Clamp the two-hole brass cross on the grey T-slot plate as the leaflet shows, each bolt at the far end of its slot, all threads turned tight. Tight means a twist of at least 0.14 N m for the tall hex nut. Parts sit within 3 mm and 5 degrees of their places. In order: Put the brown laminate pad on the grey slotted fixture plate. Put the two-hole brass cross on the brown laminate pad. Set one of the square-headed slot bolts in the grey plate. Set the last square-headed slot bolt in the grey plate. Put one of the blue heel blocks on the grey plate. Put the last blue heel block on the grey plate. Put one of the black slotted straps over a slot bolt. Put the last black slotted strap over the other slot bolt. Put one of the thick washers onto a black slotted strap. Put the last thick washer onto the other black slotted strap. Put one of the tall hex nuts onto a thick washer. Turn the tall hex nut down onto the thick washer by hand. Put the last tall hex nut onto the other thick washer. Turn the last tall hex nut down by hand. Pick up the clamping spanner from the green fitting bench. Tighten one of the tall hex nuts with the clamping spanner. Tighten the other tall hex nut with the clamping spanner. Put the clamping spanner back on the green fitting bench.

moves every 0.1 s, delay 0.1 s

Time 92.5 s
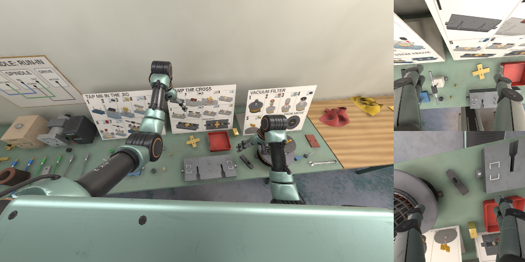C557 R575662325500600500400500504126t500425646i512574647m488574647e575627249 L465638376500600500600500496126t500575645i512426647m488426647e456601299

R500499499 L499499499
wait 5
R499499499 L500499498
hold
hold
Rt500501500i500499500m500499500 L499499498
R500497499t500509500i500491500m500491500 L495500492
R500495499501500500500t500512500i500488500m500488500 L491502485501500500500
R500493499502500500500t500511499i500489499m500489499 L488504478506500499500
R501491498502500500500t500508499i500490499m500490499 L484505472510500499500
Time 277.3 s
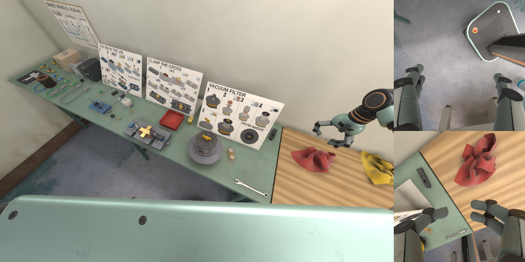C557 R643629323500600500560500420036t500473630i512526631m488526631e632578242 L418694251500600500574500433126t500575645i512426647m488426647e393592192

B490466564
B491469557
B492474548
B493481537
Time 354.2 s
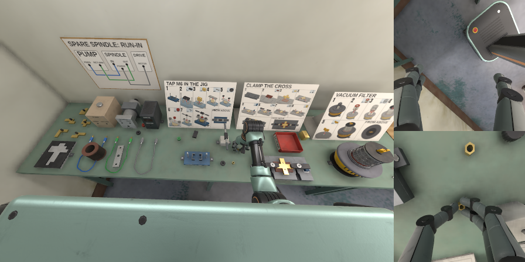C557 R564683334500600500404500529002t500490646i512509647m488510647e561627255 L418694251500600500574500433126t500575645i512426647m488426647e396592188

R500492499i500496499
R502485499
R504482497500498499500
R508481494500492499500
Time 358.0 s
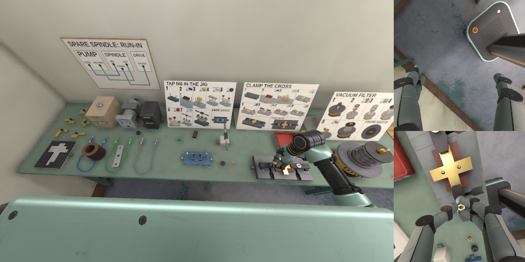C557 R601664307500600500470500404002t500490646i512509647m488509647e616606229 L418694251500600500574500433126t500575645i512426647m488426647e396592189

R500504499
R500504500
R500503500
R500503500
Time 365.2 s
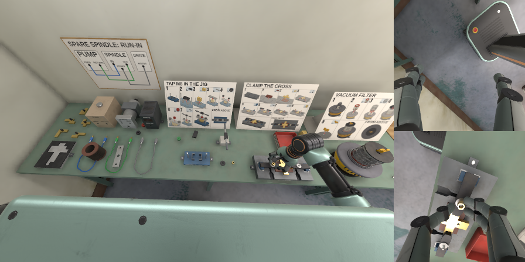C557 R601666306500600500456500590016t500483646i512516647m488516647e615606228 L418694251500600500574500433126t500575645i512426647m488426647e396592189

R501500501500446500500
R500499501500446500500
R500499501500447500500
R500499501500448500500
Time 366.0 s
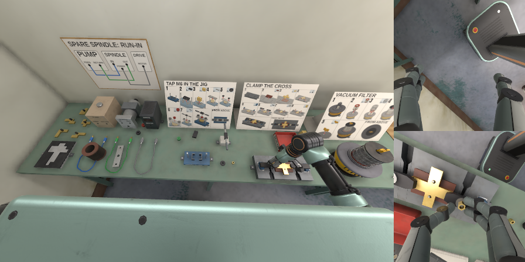C557 R602666307500600500412500452016t500483646i512516647m488516647e614607229 L418694251500600500574500433126t500575645i512426647m488426647e396592189

R499499500500454500500
R499499500500465500500
R499499500501479500500
R500500500501491500500
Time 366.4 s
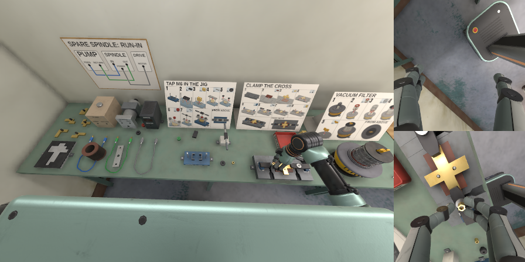C557 R601666307500600499463500407016t500483646i512516647m488516647e614608229 L418694251500600500574500433126t500575645i512426647m488426647e396592189

R500500500500498500500
hold
hold
Rt500506500i500495500m500495500
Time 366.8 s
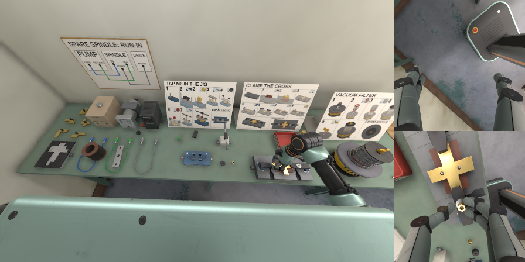C557 R601667307500600500470500404016t500483646i512516647m488516647e614608229 L418694251500600500574500433126t500575645i512426647m488426647e396592189

R500499499
Rt500506500i500495500m500495500
Rt500506500i500495500m500494500
Rt500501500i500495500m500497500
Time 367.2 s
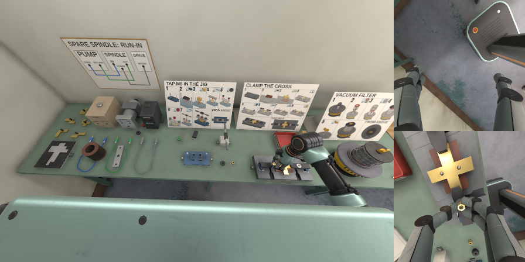C557 R601666307500600500470500405005t500489646i512511647m488512647e614608229 L418694251500600500574500433126t500575645i512426647m488426647e396592189

Ri500494499m500500499
Rt500503499i500498499m500497499
Rt500508497i500498498m500494498
Rt500512495i500495497m500492497
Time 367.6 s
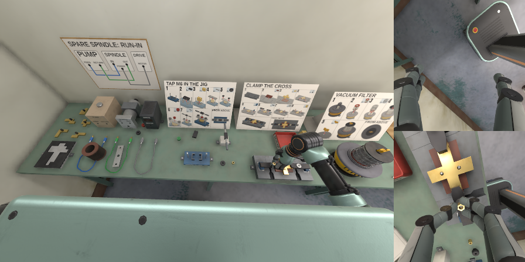C557 R602666307500600500470500405003t500489646i512509647m488510647e614608229 L418694251500600500574500433126t500575645i512426647m488426647e396592189

Rt500512495i500493497m500491497
R500499500500505500500m500491496
R500499499500515500500i500493497
R500499499500528500500
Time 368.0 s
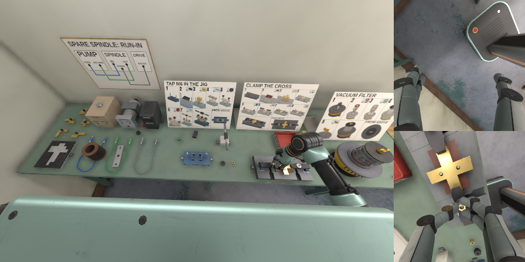C557 R602667307500600500464500407001t500492646i512509646m488510647e614608229 L418694251500600500574500433126t500575645i512426647m488426647e396592188

R500499499500542500500
R501499499500551500500
R501499499500553500500
R500499499500553500500
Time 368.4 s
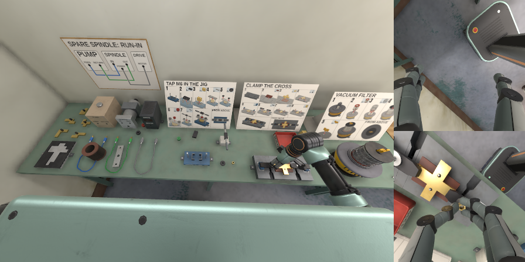C557 R602667307500600500415500448000t500492646i512509646m488510647e614607229 L418694251500600500574500433126t500575645i512426647m488426647e396592189

R500499499500553500500
R500499498500554500500
R500499498500553500500
R499499499500553500500
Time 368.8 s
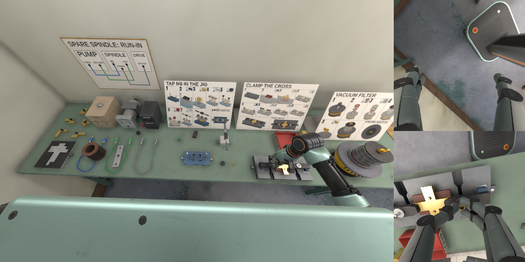C557 R602667306500600500404500526000t500492646i512509646m488510647e615607228 L418694251500600500574500433126t500575645i512426647m488426647e396592189

R499499499500552500500
R499499499500554500500
R499499500500554500500
R499499500500554500500
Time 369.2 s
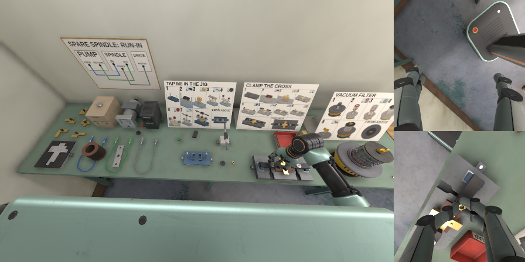C557 R602667306500600500452500588000t500492646i512509646m488509647e615607228 L418694251500600500574500433126t500575645i512426647m488426647e396592189

R499499500500554500500
R499500501500553500500
R499500501500554500500
R500499501500553500500
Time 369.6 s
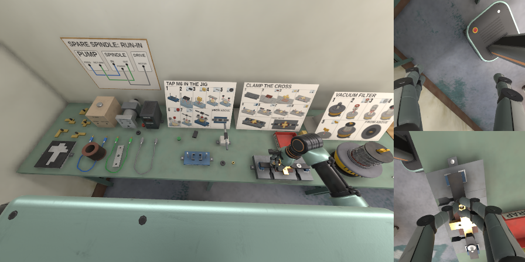C557 R601667306499600500531500595000t500492646i512509646m488509646e614607228 L418694251500600500574500433126t500575645i512426647m488426647e396592189

R500499501500554499500
R500500502500554499500
R500500502500554500500
R501499502500554500500
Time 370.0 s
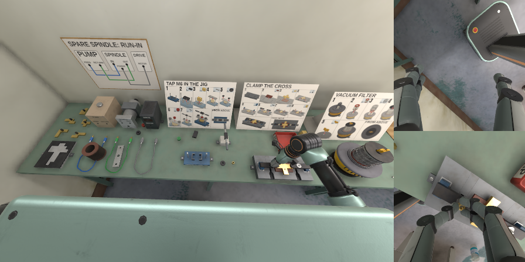C557 R600667306500600500590500543000t500491646i512508646m488509646e613608228 L418694251500600500574500433126t500575645i512426647m488426647e396592189

R501499502500553500500
R501500501500553499500
R502500501500553499500
R502499501500547500500
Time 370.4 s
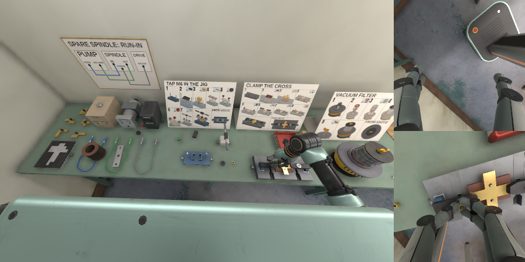C557 R600667307500600500593500464000t500491646i512508646m488509646e613609229 L418694251500600500574500433126t500575645i512426647m488426647e396592189

R501499501500535500500
R501499500500521500500
hold
R501499500500502499500
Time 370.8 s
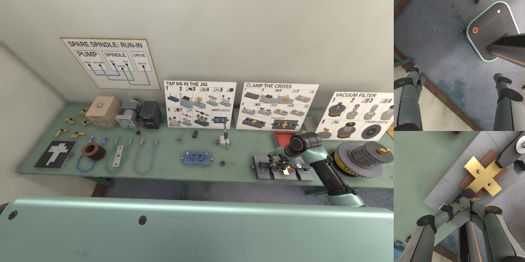C557 R601667307500600500568500427000t500491646i512508646m488509646e613609229 L418694251500600500574500433126t500575645i512426647m488426647e396592189

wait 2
Rt500505498i500497499m500496499
Rt500499500i500499500m500499500
Rt500498500i500501500m500501500
R500500500t500498500i500503500m500503500
R500500500t500497500i500504500m500504500
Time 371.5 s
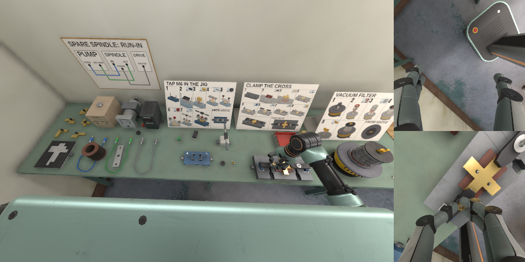C557 R601667307500600500567500426003t500489646i512509646m488510647e613609229 L418694251500600500574500433126t500575645i512426647m488426647e396592189

Rt500493500i500507500m500507500
Rt500494499i500506500m500507499
Rt500497499i500503500m500504499
Rm500499500
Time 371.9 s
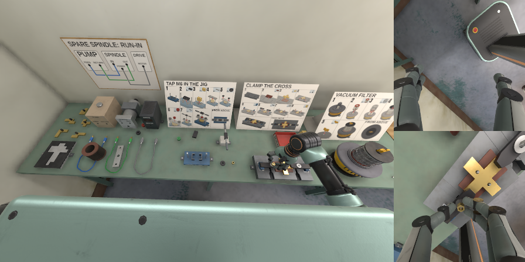C557 R601667307501600500567499426015t500483646i512515646m488516647e612609229 L418694251500600500574500433126t500575645i512426647m488426647e396592189

Rm500498500
R499499499500494500500
R499499499500484500500
R500499499500472500500
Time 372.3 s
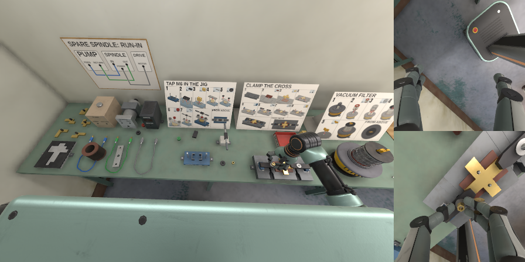C557 R601667307500600500573500431016t500483645i512516646m488516646e613609229 L418694251500600500574500433126t500575645i512426647m488426647e396592189

R500500499500458501500
R499500498500450501500
R499499498500447500500
R500499498500447500500
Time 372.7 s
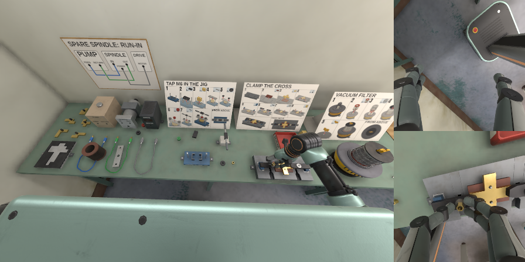C557 R600667307500600500599500490016t500483645i512516646m488516646e613608229 L418694251500600500574500433126t500575645i512426647m488426647e396592189

R500500498500447500500
R501500498500447500500
R501499499500447500500
R501499499500446500500
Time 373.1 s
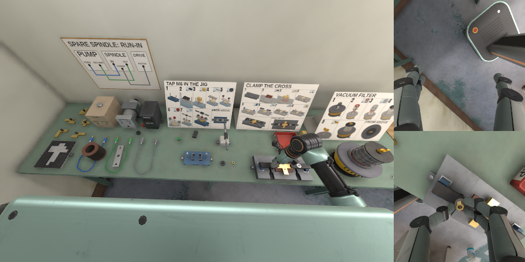C557 R601667306500600500576500565016t500483645i512516646m488516646e614608228 L418694251500600500574500433126t500575645i512426647m488426647e396592189

R501499499500446500500
R501499499500447500500
R501499500500447500500
R501500500500447500500
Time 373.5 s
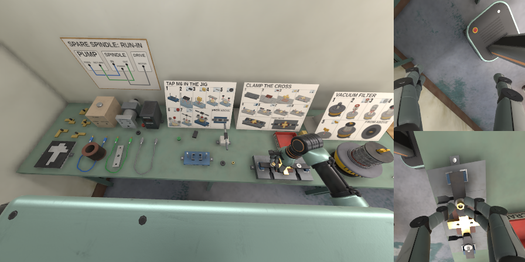C557 R601667306500600500505500600016t500483645i512516646m488516646e615607228 L418694251500600500574500433126t500575645i512426647m488426647e396592189

R501500500500447500500
R501499500500447500500
R501499501500447500500
R501500501500447500500
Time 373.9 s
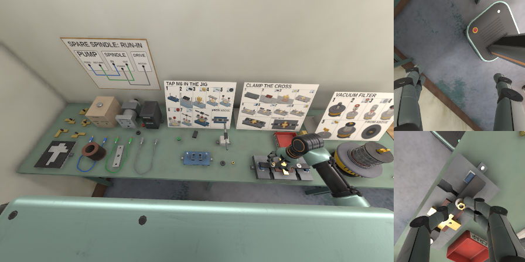C557 R602667306500600500431500572016t500483645i512516646m488516646e615606228 L418694251500600500574500433126t500575645i512426647m488426647e396592189

R500500501500447500500
R500499501500446500500
R500499501500446500500
R499499501500447500500
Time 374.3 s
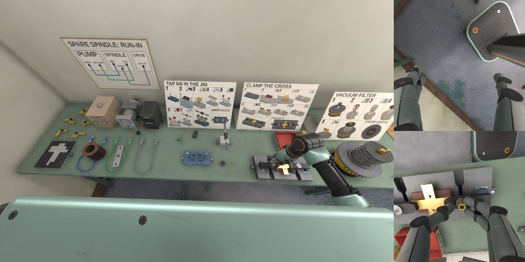C557 R602667307500600500400500500016t500483645i512516646m488516646e615607228 L418694251500600500574500433126t500575645i512426647m488426647e396592189

R499499501500447500500
R499499501500447499500
R499500501500447499500
R499500500500453500500
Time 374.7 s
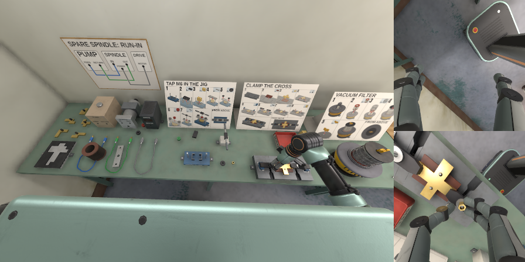C557 R602667307500600500431500427016t500483645i512516646m488516646e614608229 L418694251500600500574500433126t500575645i512426647m488426647e396592189

R499499500500466500500
R499499500500478500500
hold
R500499499500498500500
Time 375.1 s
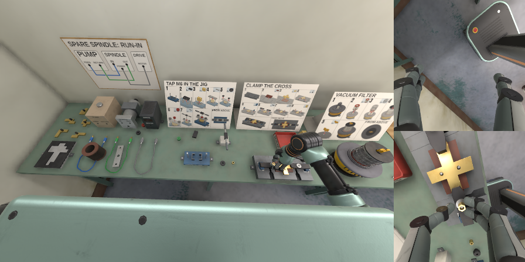C557 R601667307500600500470500405016t500483645i512516646m488516646e613608229 L418694251500600500574500433126t500575645i512426647m488426647e396592189

hold
hold
R499500500t500505500i500495500m500496500
hold
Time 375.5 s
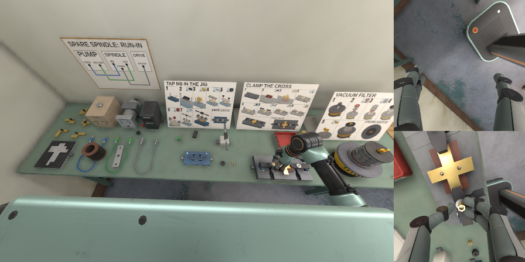C557 R602667307500600500471500404016t500483645i512516646m488516646e614608229 L418694251500600500574500433126t500575645i512426647m488426647e396592189

Rt500505500i500495500m500496500
Rt500505500i500495500m500496500
Rt500505500i500495500m500496500
Rt500499500i500495500m500501500
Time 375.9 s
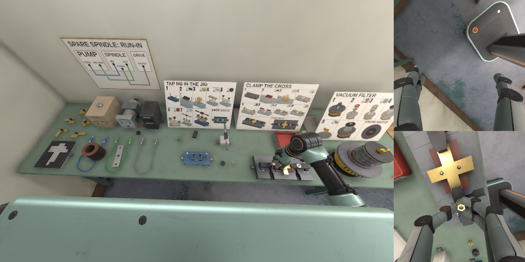C557 R601667307500600500470500404005t500489646i512510647m488512647e613608229 L418694251500600500574500433126t500575645i512426647m488426647e396592189

Rt500499500i500494500m500501500
Rt500505498i500498499m500496499
Rt500510497i500497498m500493498
hold
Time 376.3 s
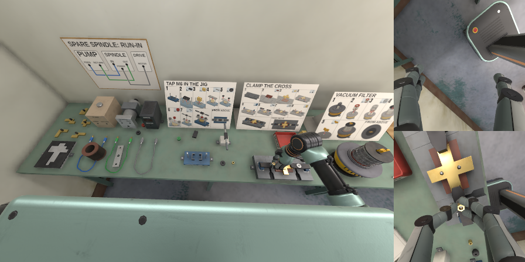C557 R601667307500600500470500404003t500490646i512508647m488511647e613608229 L418694251500600500574500433126t500575645i512426647m488426647e396592189

R500499500500505500500i500496498
R500499499500515500500i500495497
R501499499500529500500m500493497
R501499499500542500500i500495498
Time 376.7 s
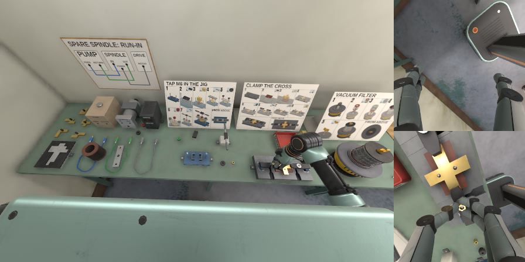C557 R601667307500600500455500411001t500491646i512508646m488511647e613608229 L418694251500600500574500433126t500575645i512426647m488426647e396592188

R501499499500550500500
R501499499500554500500t500507496
R500500499500553500500t500508496i500494498m500492497
R500500499500553500500t500509496m500491497
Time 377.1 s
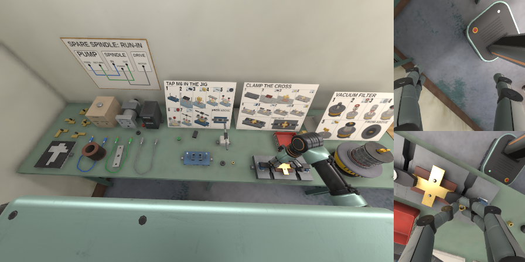C557 R602667307500600500406500466001t500491645i512508646m488511647e614607229 L418694251500600500574500433126t500575645i512426647m488426647e396592189

R500499498500553500500i500494497
R499499499500554500500
R499499499500553500500
R499499499500552500500
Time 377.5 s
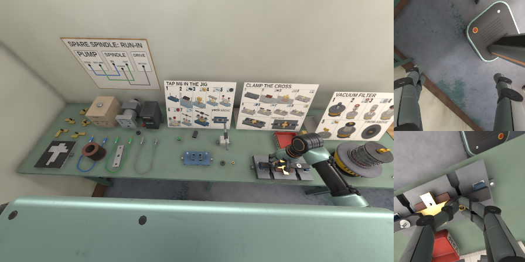C557 R602667306500600500411500546000t500491645i512507646m488510647e615607228 L418694251500600500574500433126t500575645i512426647m488426647e396592189

R499499500500552500500
R499499500500553500500
R499499500500553500500
R500499500500554500500
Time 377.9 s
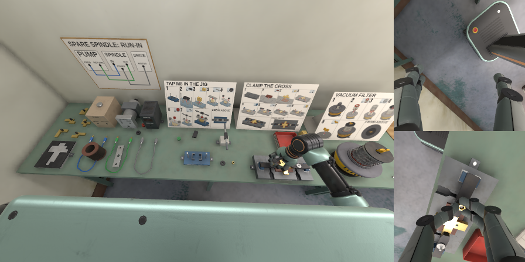C557 R601667306499600500470500595000t500491645i512507646m488510647e615607228 L418694251500600500574500433126t500575645i512426647m488426647e396592189

R500499501500554500500
R500499501500552499500
R500500501500553499500
R500500502500554500500
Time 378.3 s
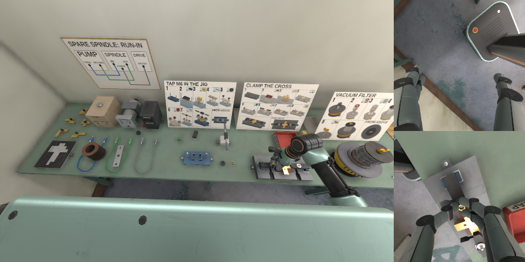C557 R601667306500600500550500587000t500491646i512507646m488510647e614607228 L418694251500600500574500433126t500575645i512426647m488426647e396592189

R500499502500553500500
R501499502500553500500
R501500502500554500500
R501500502500554499500
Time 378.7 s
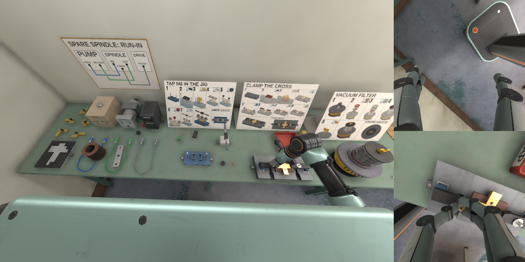C557 R600667307499600500597501525000t500491646i512507646m488510647e613608228 L418694251500600500574500433126t500575645i512426647m488426647e396592189

R501499501500554499500
R501499501500553500500
R501500501500547500500
R501499501500534500500
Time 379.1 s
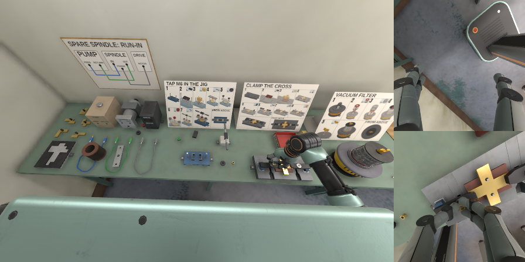C557 R600667307500600500585500447000t500491646i512507646m488510647e613609229 L418694251500600500574500433126t500575645i512426647m488426647e396592189

R501499500500522500500t500510495i500495498
hold
hold
hold
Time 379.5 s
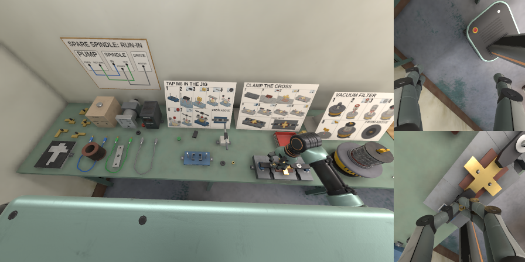C557 R601667307500600500568500427000t500491645i512507646m488510647e613609229 L418694251500600500574500433126t500575645i512426647m488426647e396592189

Rt500505498i500498499m500496498
Rt500500501i500499500m500499500
Rt500499500i500502500m500501500
Rt500498500i500503500m500503500
Rt500497499i500504500m500504500
Rt500494499i500506500m500506500
Ri500506500m500506499
